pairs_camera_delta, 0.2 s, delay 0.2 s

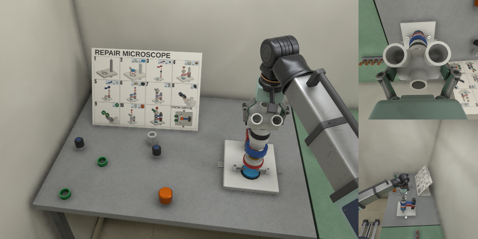R 244 2 941, 0 74 67, -99 -9 9, 90. Base. Camera 891, 1 -74 -67

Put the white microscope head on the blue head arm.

position x=+0 y=+7 z=+6 rotation rx=-0.1 ry=+0.1 rz=-0.1 grip=-10 | base forward=+0 left=+0 turn_left=+0.0
